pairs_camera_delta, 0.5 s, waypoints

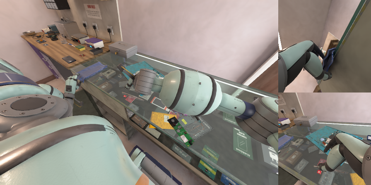R -51 -46 485, -56 32 77, 48 -63 61, 26, tips 15 18 124, 15 75 125, 6 44 75, -10 40 66. L -442 -102 684, -7 -56 83, -16 82 54, 32, tips 15 -14 124, 15 -79 125, 6 -43 74, -10 -40 67. Camera 415, -1 -69 -72

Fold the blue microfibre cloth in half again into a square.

R: position x=+0 y=+0 z=-1 grip=+1 thumb thumb_x=+0 thumb_y=+0 thumb_z=+0 index index_x=+0 index_y=+0 index_z=+0 middle middle_x=+0 middle_y=+0 middle_z=+0 ring ring_x=+0 ring_y=+0 ring_z=-1 | L: position x=+6 y=-3 z=+6 rotation rx=+0.0 ry=+0.3 rz=-0.3 grip=-1 thumb thumb_x=+0 thumb_y=+0 thumb_z=+0 index index_x=+0 index_y=+1 index_z=+0 middle middle_x=+0 middle_y=+0 middle_z=+0 ring ring_x=+0 ring_y=+0 ring_z=+0
